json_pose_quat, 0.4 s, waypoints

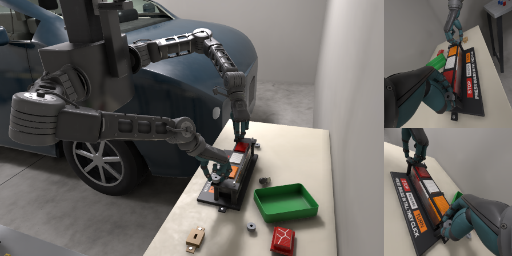R 536 -165 960, 0 0 -100, 85 53 0, 16, tips 17 31 124, 24 59 125, 6 66 126, -10 43 56. L 538 131 964, 0 0 -100, -51 86 0, 18, tips 16 -30 124, 24 -62 125, 6 -64 125, -10 -42 56. Base. Camera 769 -866 1517, -36 82 -45, 93 37 -6
{"right": {"position": [0.536, -0.165, 0.960], "rotation": [0.001, 0.482, 0.876, 0.001], "gripper": 0.016, "thumb": [0.017, 0.031, 0.124], "index": [0.024, 0.059, 0.125], "middle": [0.006, 0.066, 0.126], "ring": [-0.010, 0.043, 0.056]}, "left": {"position": [0.538, 0.131, 0.964], "rotation": [0.000, 0.266, -0.964, -0.002], "gripper": 0.018, "thumb": [0.016, -0.030, 0.124], "index": [0.024, -0.062, 0.125], "middle": [0.006, -0.064, 0.125], "ring": [-0.010, -0.042, 0.056]}, "base": [0.000, 0.000, 0.000]}

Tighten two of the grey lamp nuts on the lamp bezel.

{"right": {"position": [0.540, -0.170, 0.961], "rotation": [0.003, 0.756, 0.655, 0.003], "gripper": 0.001, "thumb": [0.012, 0.043, 0.120], "index": [0.023, 0.053, 0.123], "middle": [0.005, 0.058, 0.123], "ring": [-0.010, 0.042, 0.056]}, "left": {"position": [0.539, 0.130, 0.964], "rotation": [0.003, -0.049, -0.999, 0.000], "gripper": 0.003, "thumb": [0.015, -0.043, 0.120], "index": [0.023, -0.056, 0.123], "middle": [0.006, -0.056, 0.122]}}
